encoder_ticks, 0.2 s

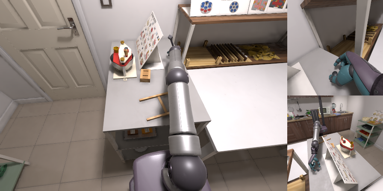R joints 8 78 -18 25 1 19 79, 927 -187 41, 69 27 -67, 40 -91 4, 20, tips 15 22 125, 15 71 125, 6 44 74, -10 40 66, -21 39 60. Torso joints 615. Base. Camera 19 144 634, 62 -7 -78, -11 -99 0
2143,2940,1842,2332,2060,2270,2948,20,15,22,125,15,71,125,6,44,74,-10,40,66,-21,39,60,615,0,0,2048

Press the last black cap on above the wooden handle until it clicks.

2142,2962,1834,2326,2059,2255,2959,20,14,23,125,15,71,126,6,44,74,-10,40,67,-21,39,59,615,0,0,2048
